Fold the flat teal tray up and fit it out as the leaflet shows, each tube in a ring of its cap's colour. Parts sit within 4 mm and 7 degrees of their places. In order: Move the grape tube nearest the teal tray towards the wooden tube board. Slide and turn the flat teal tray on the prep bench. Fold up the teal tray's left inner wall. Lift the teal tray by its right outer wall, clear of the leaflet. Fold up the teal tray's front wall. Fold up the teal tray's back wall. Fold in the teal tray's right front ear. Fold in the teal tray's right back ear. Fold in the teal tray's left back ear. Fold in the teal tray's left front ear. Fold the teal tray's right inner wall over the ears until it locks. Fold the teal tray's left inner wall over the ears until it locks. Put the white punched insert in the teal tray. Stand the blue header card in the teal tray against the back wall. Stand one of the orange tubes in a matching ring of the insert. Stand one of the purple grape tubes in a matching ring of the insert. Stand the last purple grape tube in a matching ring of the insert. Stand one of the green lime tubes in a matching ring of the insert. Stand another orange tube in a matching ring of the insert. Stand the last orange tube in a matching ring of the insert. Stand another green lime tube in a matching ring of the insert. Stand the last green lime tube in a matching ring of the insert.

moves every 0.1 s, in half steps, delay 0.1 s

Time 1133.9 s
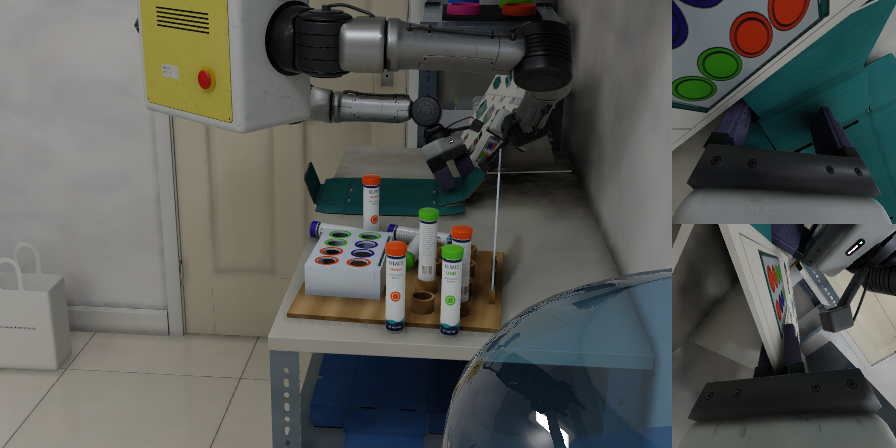C520 R593632762490533594414450508005e589571652 L571663766542585469436504423075e471616787

R503514495492504502500 L498498496
R505514496493504500500 L490486501
R505512496492504497500 L480478502501500503500
R509512494493504496500 L482480496500488507500e490492520
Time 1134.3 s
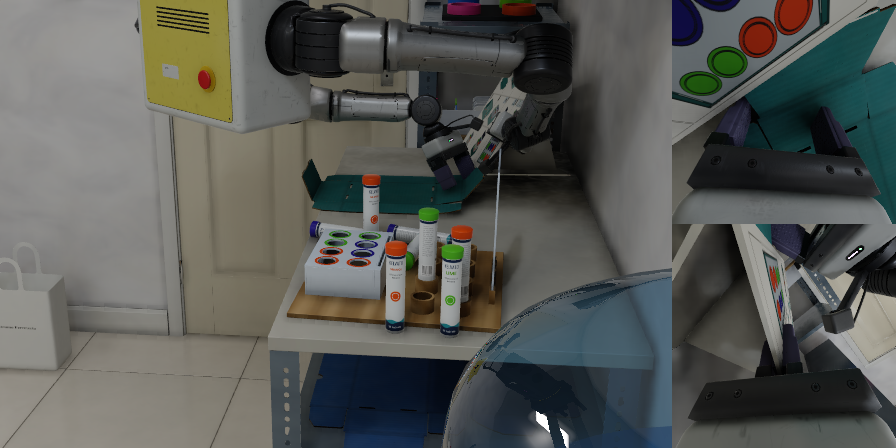C520 R592633761489530595414449506003e589572652 L570661766542585469436504423075e469616789

R512514491495504492500 L490488486501476510500
R515512491496504491500 L495496481501470510500
R515510491498504492500 L495504478500466512500
R517508492499506490500 L496510476502464513500
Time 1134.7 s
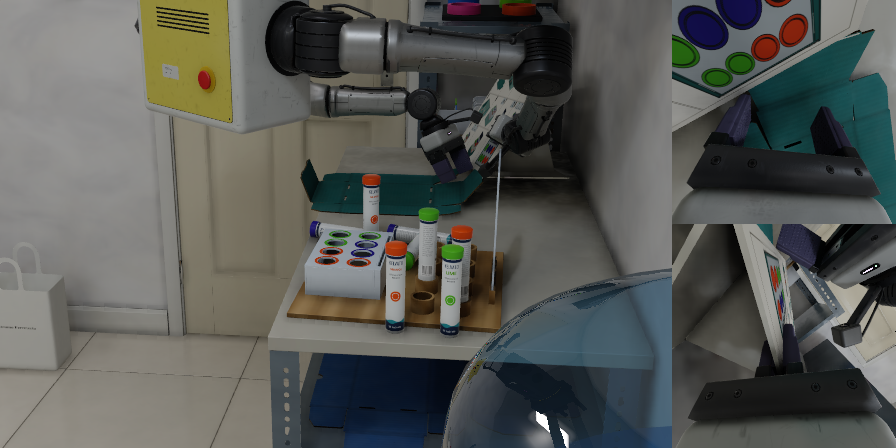C520 R592634760487529595414449504003e589572651 L570657764544587477449503414075e470616789

R517506492499506490500 L495510478502464513503
R505506491500502496500 L503498476501466510503
R504504493501500494500 L504500479501466510506
R503504495501498494500 L504504479501468510500
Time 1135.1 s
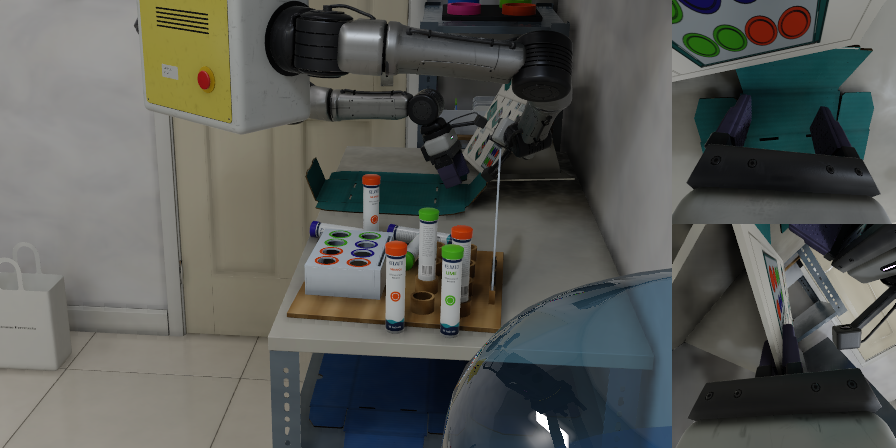C520 R594635759491529595413452506003e588574649 L569659759541591489473500404078e472617785

R502504497 L503510480502472508500
L505522489501482506500
L506530494
L504522498
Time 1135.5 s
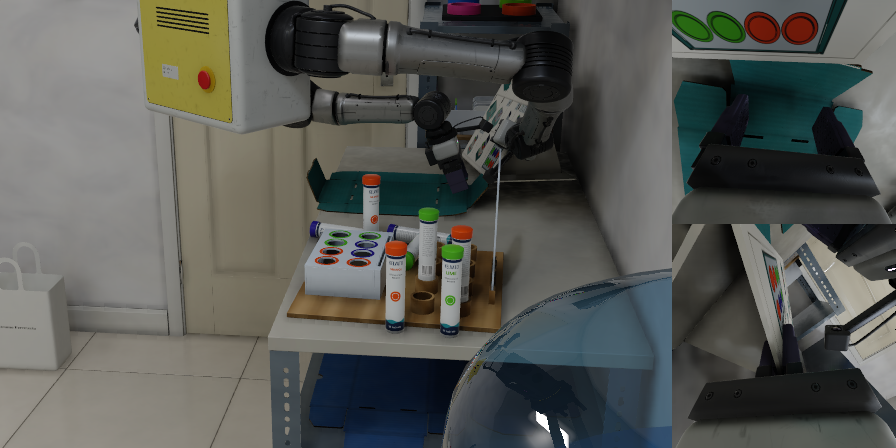C520 R595635758490528596412452505003e588574649 L570662756537593496490500401080e475618780

L503512499
L502508501
L500512500
L501514498
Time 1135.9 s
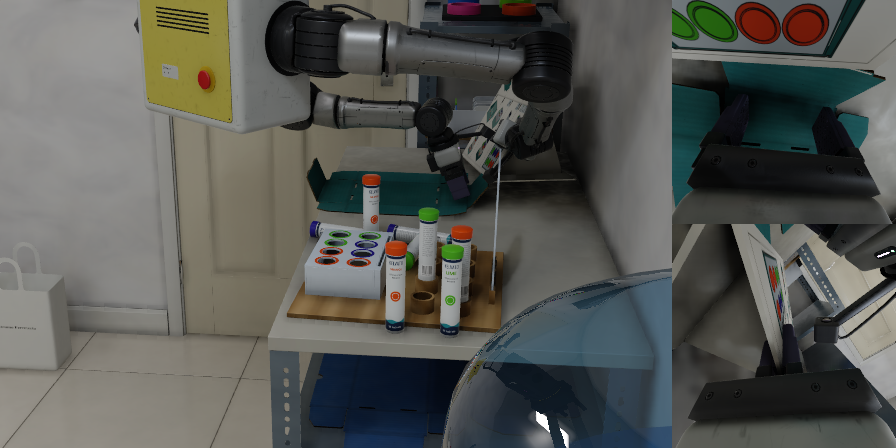C520 R595635758491528596412452506003e588574649 L571664756537593497490501400080e475618779

hold
L502516497
hold
hold
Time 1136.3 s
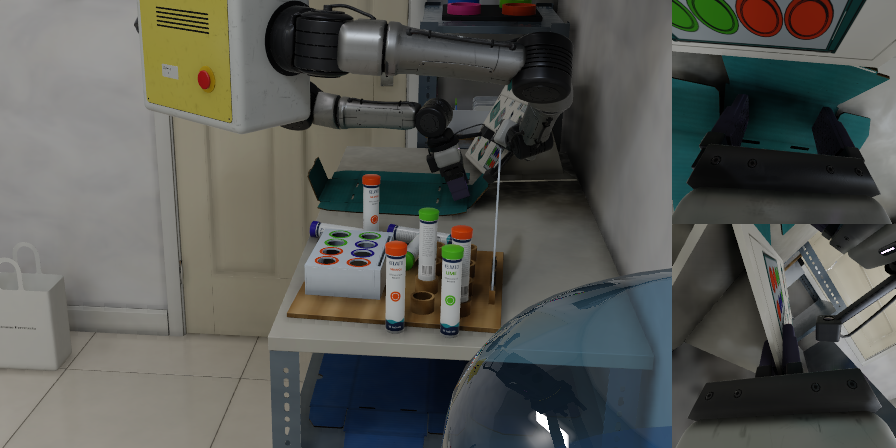C520 R595635758492528596412452507003e588575648 L571664756537593499491503400080e475618779

L501518498
hold
L502518497
L503520495
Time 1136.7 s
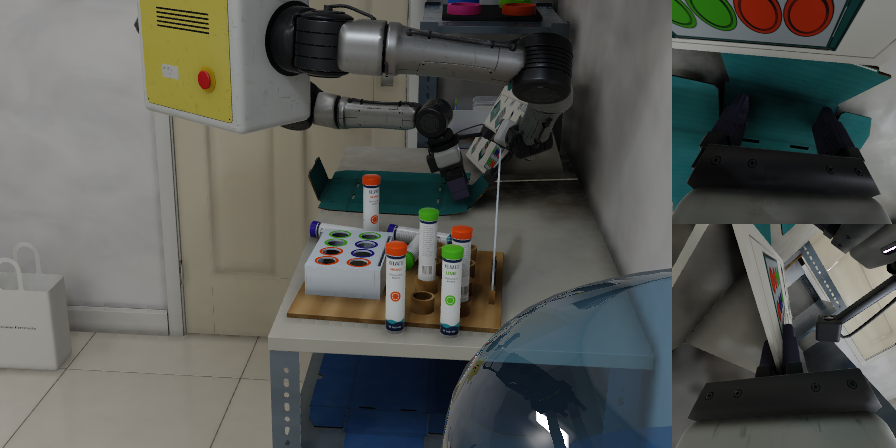C520 R595635758492528596412453507003e588575648 L571664756537593500491503400080e475618779

hold
L500520496
L502522497
hold
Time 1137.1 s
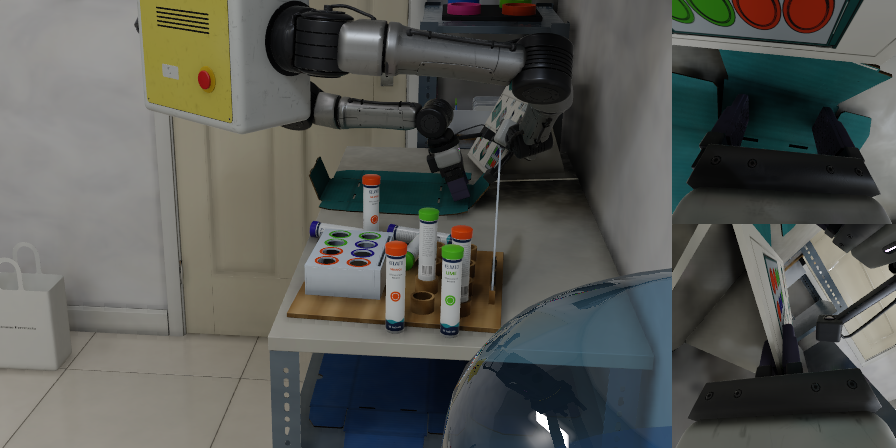C520 R596635758493529595412453508003e588575648 L571664756537593500491503400080e475618779

hold
hold
L501524494
hold
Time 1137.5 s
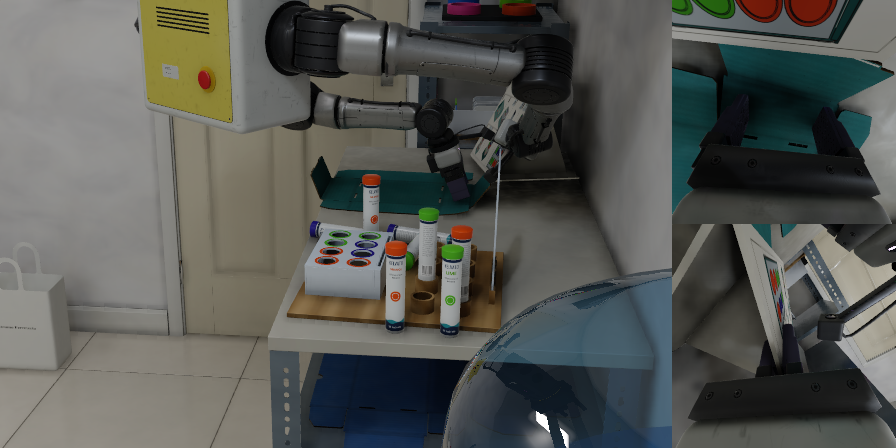C520 R596635758494529595412454509003e588575648 L571664756536593500492504400080e475618779

hold
hold
hold
hold
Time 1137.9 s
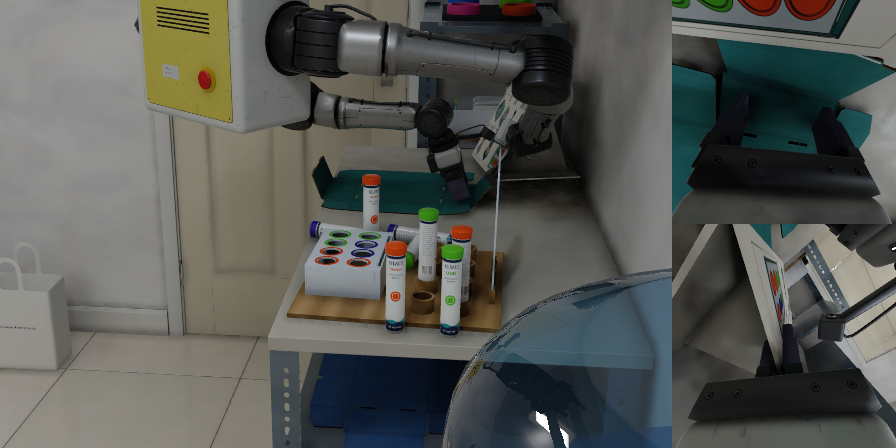C520 R596635759494529595411454509003e588576648 L571665756536593501492504400080e475618779

hold
hold
hold
R487502499 L501522494
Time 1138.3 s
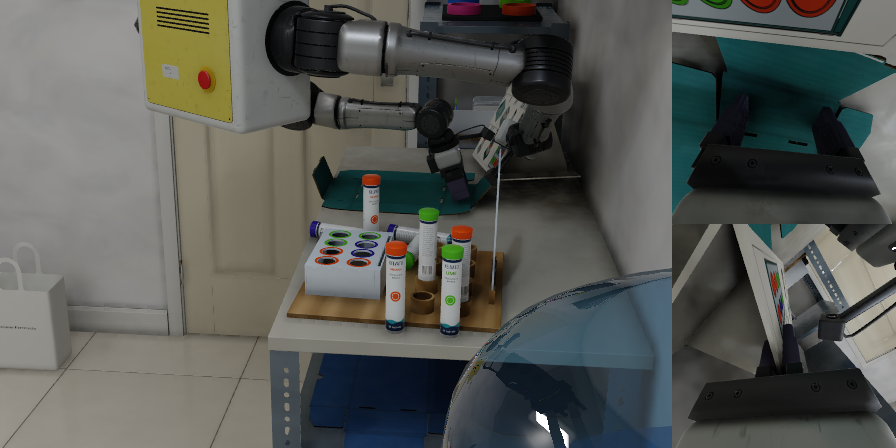C520 R596636758495530595411455509003e588575648 L571665756536593501492504400080e475618779

hold
hold
hold
R486500500
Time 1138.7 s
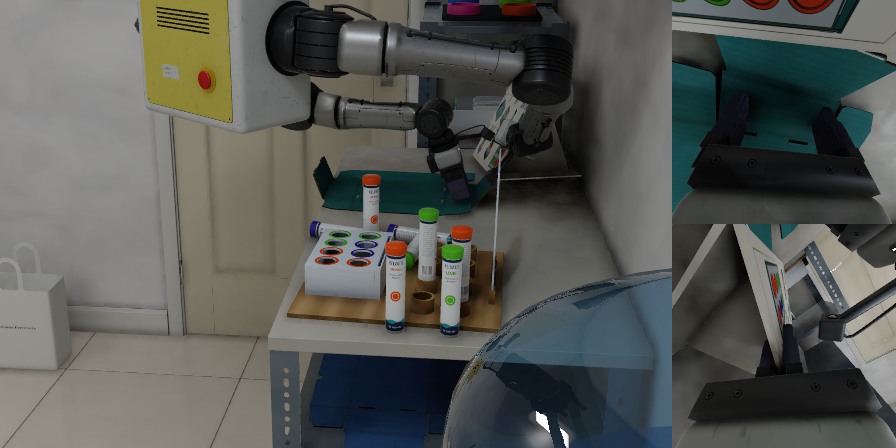C520 R597636758495530595411455509003e588575648 L571665756537593500491504400080e475618779

R485502502505492503500
hold
hold
R485502502
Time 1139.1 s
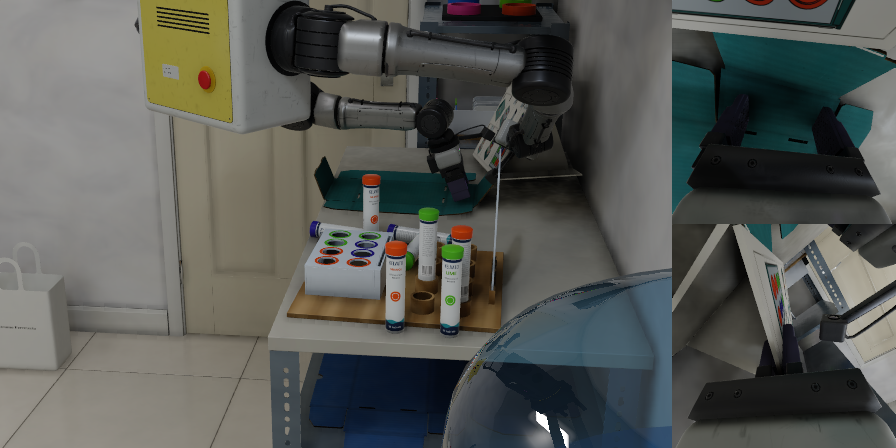C520 R597636759494529595411456508003e588576648 L571665756537593500492503400080e475618779

hold
R485500502
hold
R483502501
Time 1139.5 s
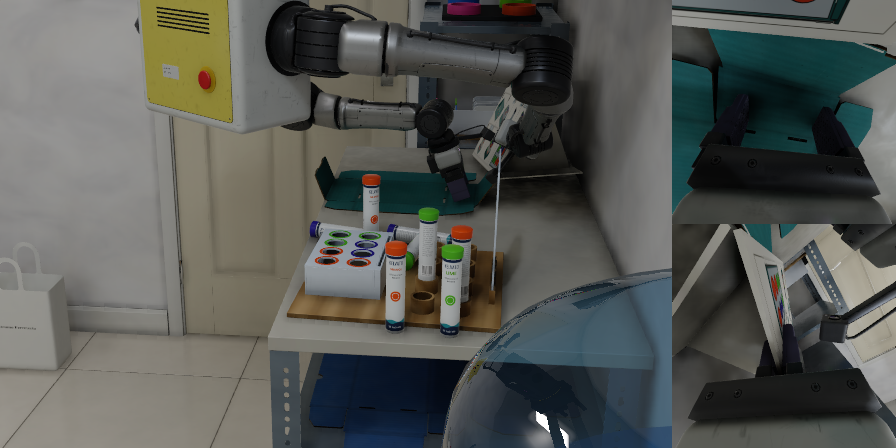C520 R597635759494529596410456508003e588576648 L571665756536593500492504400079e475618779

R483502504
hold
R482502503
R482504503
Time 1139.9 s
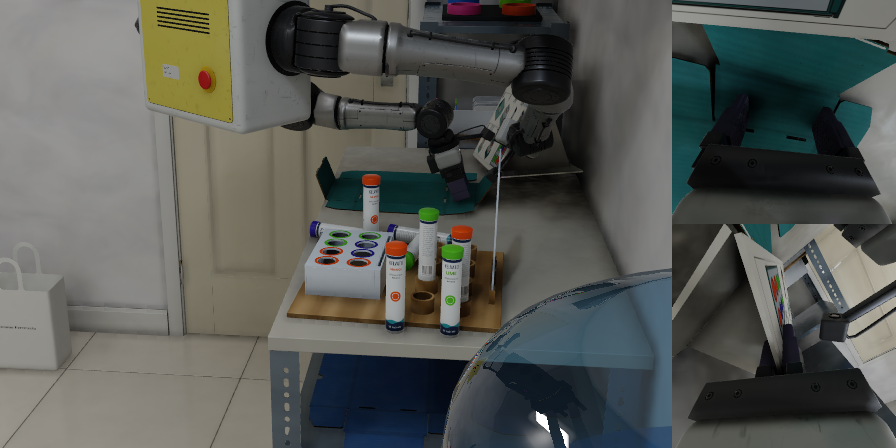C520 R597635760495529595410457508003e588576649 L571665756536593500492503400080e475618779

hold
R482502503
hold
R499502497498500499500 L497502498500500500500
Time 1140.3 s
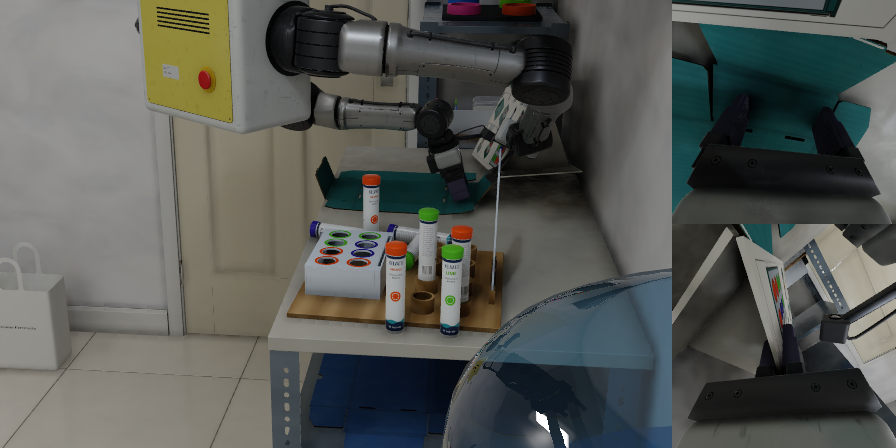C520 R597635760494529595410457508003e588576649 L571665756536593500492503400079e475618779

hold
hold
R500498500
hold
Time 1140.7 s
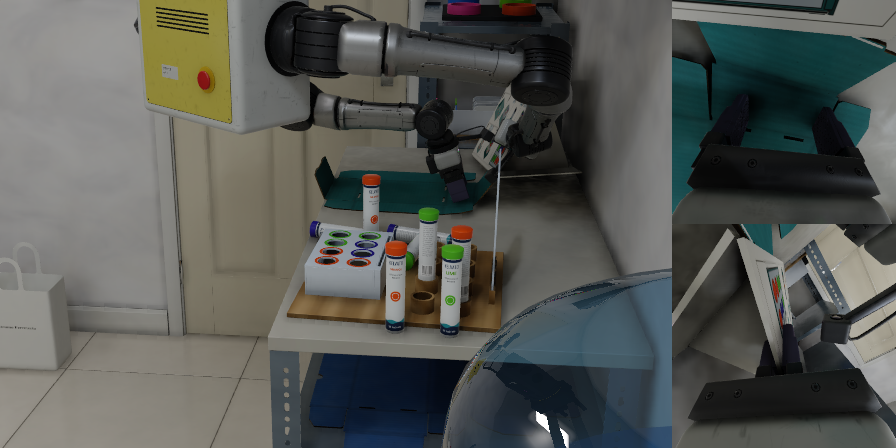C520 R596635760494529595411456508003e588576649 L570665756536593501492504400080e475618779

hold
hold
hold
hold
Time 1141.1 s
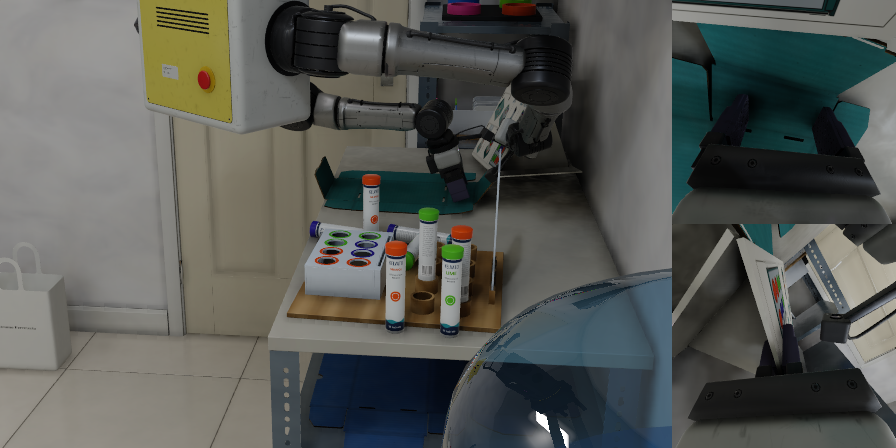C520 R597635760494529595411456508003e588575649 L570665756536593501492504400080e475618779

hold
hold
hold
hold
